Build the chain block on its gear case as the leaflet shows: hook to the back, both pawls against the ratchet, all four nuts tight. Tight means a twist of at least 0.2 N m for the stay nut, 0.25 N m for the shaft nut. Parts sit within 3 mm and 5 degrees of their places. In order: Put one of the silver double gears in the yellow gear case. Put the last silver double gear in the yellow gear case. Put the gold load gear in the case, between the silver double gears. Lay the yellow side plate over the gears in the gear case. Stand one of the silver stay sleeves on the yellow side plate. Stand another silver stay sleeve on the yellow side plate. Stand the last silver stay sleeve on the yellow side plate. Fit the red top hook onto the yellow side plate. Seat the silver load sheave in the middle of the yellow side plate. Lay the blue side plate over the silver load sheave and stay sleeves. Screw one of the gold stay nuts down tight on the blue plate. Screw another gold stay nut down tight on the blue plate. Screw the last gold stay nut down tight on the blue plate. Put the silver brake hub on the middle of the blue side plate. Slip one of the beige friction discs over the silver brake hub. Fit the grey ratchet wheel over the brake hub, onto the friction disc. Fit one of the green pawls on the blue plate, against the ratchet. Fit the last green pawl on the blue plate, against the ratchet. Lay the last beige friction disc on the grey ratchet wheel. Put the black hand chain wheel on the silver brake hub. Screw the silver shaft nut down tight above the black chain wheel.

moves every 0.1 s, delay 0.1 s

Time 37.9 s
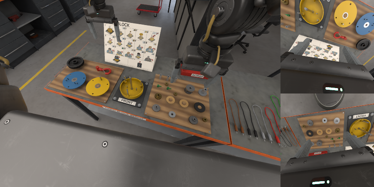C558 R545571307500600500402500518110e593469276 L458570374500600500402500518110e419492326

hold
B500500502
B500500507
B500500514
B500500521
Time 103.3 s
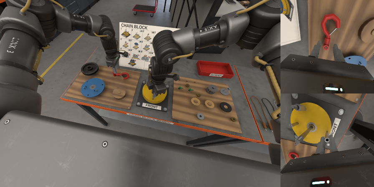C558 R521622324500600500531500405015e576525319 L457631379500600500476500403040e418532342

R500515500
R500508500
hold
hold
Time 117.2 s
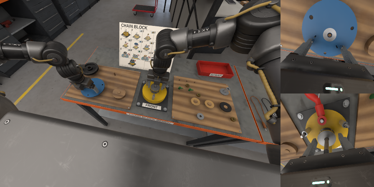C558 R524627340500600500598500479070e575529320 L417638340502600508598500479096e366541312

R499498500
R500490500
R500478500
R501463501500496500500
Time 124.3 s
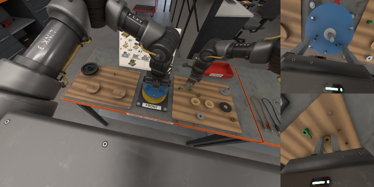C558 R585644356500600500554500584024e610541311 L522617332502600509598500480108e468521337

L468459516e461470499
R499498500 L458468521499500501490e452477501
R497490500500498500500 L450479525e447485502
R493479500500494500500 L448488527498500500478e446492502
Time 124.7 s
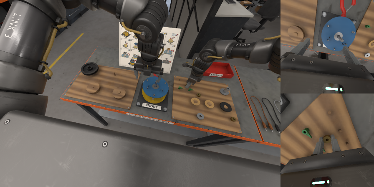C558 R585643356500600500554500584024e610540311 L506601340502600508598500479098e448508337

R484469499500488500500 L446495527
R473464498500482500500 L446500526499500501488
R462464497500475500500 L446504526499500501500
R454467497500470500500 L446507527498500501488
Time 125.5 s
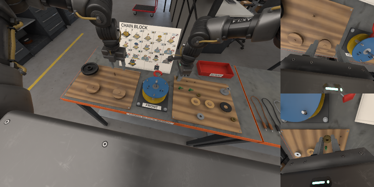C558 R555620354500600500484500599024e593521314 L463605361501600504598500480058e411513335

R445485496500461500500 L448515525
R444488496500463500500 L449516526499500501500
R443491496500466500500 L449518526499500501500
R444493497500469500500 L450519526e478522497
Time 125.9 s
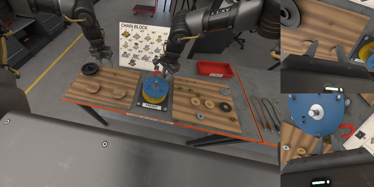C558 R533615352501600500438500578024e575516316 L443612371501600502598500479058e400518332

R447496497500474500500 L449519526
R453500496500480501500 L450520526500500501500
R465504497500487501500 L450521525499500501500e489524500
R479507499500493500500 L452520525
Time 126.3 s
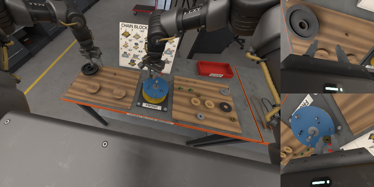C558 R516615351500600500418500558024e562515316 L425619380500600501598500479058e395525332

R491506500 L454520524
L457519524e502523505
R500500499500500501500 L467516518
L477511511
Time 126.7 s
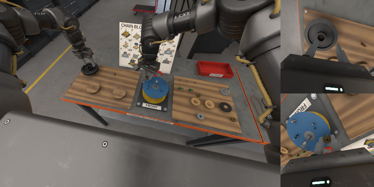C558 R512616351501600500416500555024e556517316 L406627389500600500598500479058e393534333

L489505506
hold
hold
hold
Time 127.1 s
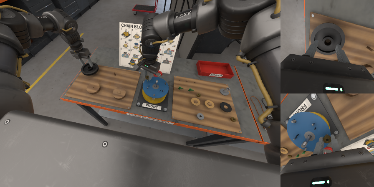C558 R512616351500600500416500555024e556517317 L402629391500600500598500479058e394538334

hold
hold
L501499500
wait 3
R501505500 L500500500499500500500
R501510500
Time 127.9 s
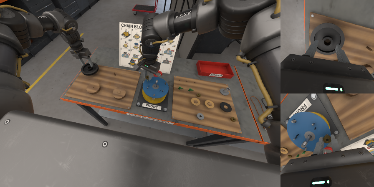C558 R512617351500600500416500555024e557517317 L402629392500600500598500479058e395538334

R501513501
R500511501 L501500500
R500507499
R500503499
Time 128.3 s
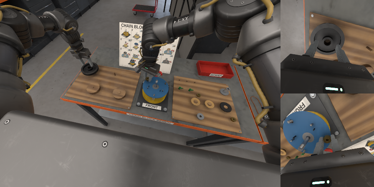C558 R512621351500600500416500555024e556521318 L402629392500600499598500479058e395538334

hold
hold
R500501500500522500500
R500501500500544500500
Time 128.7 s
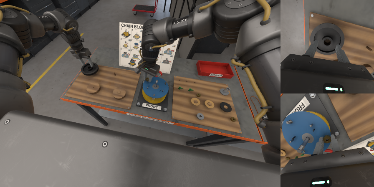C558 R512621351500600500417500556024e556521318 L402629392500600500598500479058e395538334

R500501500500557500500
R500501500500558500500
R500501500500558500500
R500501500500558500500
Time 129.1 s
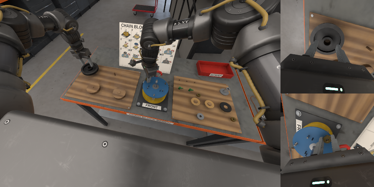C558 R512621351500600500487500599024e559527320 L402629392500600500598500479058e395538334

R500501500500558500500
R500500500500558500500
R500500500500559500500e502506501
R500500500500558500500e500501500
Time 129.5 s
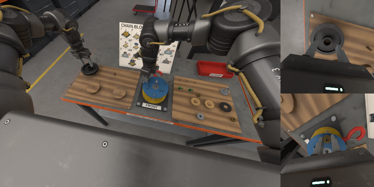C558 R512621351500600500554500584024e561531320 L402629392500600500598500479058e395538334

R500500500501558500500e498499500
R500500500501558500500e499499500
R500500500500558500500e500500500
R500500500500557500500e498499500
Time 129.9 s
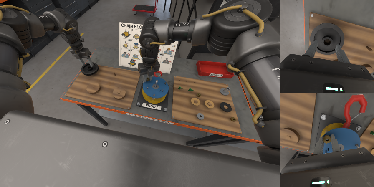C558 R512621351500600500598500521024e561531320 L402629392500600500598500479058e395538334

R500500500500558500500e499500500
R500500500501558500500e499499500
R500500500500558500500e498500500
R500500500500558500500e500500500
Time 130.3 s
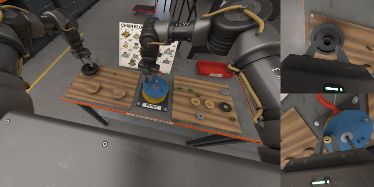C558 R512622351500600500578500437024e561531320 L402629392500600500598500479058e395538334

R500500500500558500500e500501500
R501500500500558500500e501501500
R501500500500558500500e500500500
R501500500500558500500e500500500
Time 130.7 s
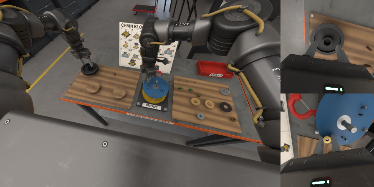C558 R512621351500600500520500402024e561531320 L402629392500600500598500479058e395538334

R501500500501558500500e500499500
R501500500501557500500e499499500
R501500500500557500500e500500500
R500500500500558500500e498500500
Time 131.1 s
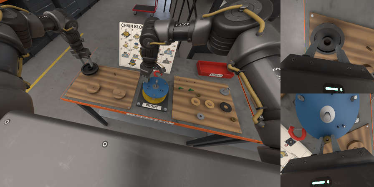C558 R512621351500600500436500423024e561531320 L402629392500600500598500479058e395538334

R500500500500558500500
R500500500500554500510e501507501
R500500500500535500509
R500500500500515500500
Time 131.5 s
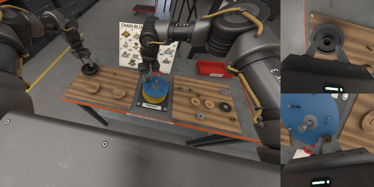C558 R512621351500600500403500478034e561533321 L402629392500600500598500479058e395538334

hold
R501500499500499500500
R501500499500492500500
R500500500500482500500
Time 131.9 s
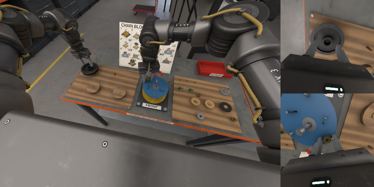C558 R512621351500600500401500483033e561533321 L402629392500600500598500479058e395538334

R500500500500466500500
R500500500500451500500
R500500499500444500500e495484497
R500500499500442500500
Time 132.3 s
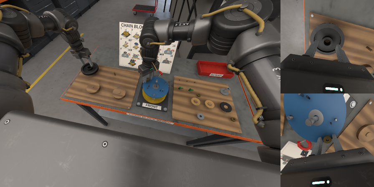C558 R512622351500600500429500430033e560529320 L402629392500600499598500479058e395538334

R500499500500441500500
R500500500500441500500
R500500500500441500500e492485496
R500500500500442500500e494490497
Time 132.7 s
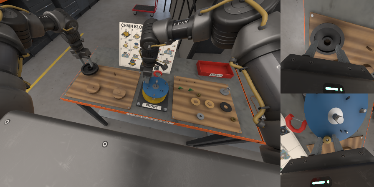C558 R512622351500600500502500400033e557524319 L402629392500600499598500479058e395538334

R500499500500442500500
R501500500500441500500e499497499
R501499500500441500500e501502501
R500500500500441500500e502505502
